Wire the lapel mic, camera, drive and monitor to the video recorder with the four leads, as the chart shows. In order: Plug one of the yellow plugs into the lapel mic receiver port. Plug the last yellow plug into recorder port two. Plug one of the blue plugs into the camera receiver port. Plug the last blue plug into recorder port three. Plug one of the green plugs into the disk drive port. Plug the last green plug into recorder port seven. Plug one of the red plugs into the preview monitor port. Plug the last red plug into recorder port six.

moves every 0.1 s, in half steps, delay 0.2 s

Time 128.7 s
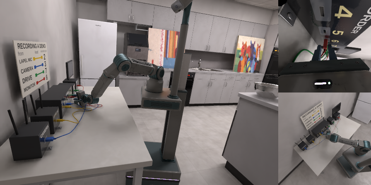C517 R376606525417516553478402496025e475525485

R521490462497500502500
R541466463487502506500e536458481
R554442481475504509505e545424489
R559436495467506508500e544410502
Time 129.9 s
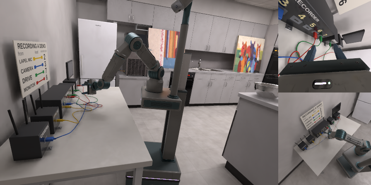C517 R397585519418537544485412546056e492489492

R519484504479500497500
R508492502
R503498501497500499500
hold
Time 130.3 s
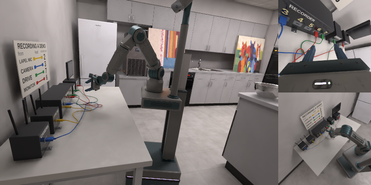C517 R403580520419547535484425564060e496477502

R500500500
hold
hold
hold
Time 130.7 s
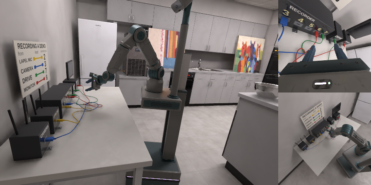C517 R404580520419548535484426565060e496476502

hold
hold
hold
hold
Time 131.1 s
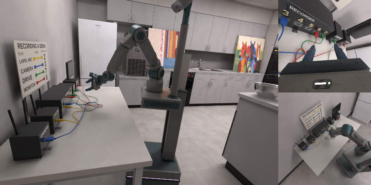C517 R403580520419548535484426565060e496476502

hold
hold
hold
hold
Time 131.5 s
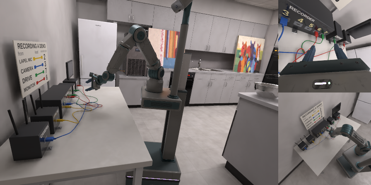C517 R403580520419548535484426565060e496476502

done
